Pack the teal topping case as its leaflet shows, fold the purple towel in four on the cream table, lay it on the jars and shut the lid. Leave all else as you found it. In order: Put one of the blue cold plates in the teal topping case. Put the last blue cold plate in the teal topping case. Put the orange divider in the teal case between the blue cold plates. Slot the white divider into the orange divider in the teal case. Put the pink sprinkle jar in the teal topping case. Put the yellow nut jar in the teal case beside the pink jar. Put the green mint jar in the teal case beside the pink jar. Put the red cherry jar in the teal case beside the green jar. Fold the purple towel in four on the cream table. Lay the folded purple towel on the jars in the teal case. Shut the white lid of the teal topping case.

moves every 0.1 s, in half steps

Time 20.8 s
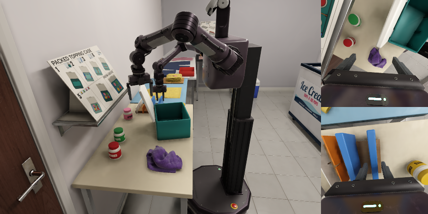C525 R491665624501600500599499484040e546556655 L467604496500600500594500535110e524513449

R500498498500500500460
hold
hold
hold
hold
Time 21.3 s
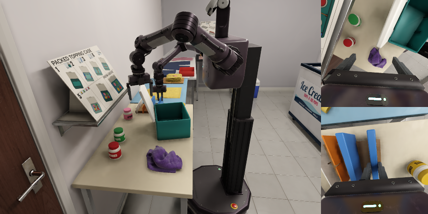C525 R491665624501600500599499484019e545556655 L467604496500600500594500535110e524513449

hold
hold
hold
R502484498
R502468498
R503450497500498502500
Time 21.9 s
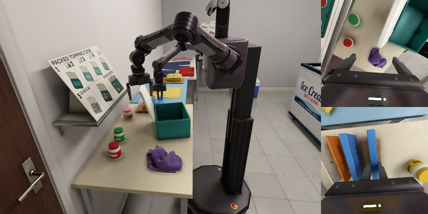C525 R491662624501600500599499484019e547555655 L467604496500600500594500535110e524513449

R508438493500494500500
R509434486500484500500
R515436479500474500500
R520438474500468498500
R521440468500466498500
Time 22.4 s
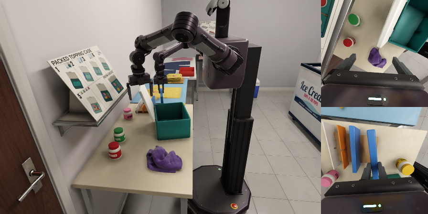C525 R494644619501600500600499506019e552552657 L467604496500600500594500535110e524513449

R523442462500466498500
R523444458500466498500
R525444450500464500500e488472491
R527444442500464500500e481460486
R525448432500466498500e466452476
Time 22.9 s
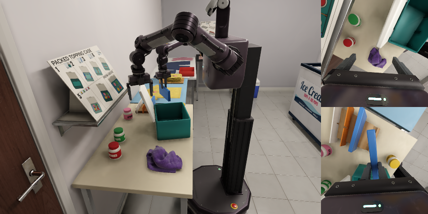C525 R500630606502600501592498538019e550545656 L467604496500600500594500535110e524513449

R525452423500466498500e460440469
R524458417500464498500e454440459
R523464411500464498500e449444452
R523472405500464500500e446440439
R521478400500466500500e441444430
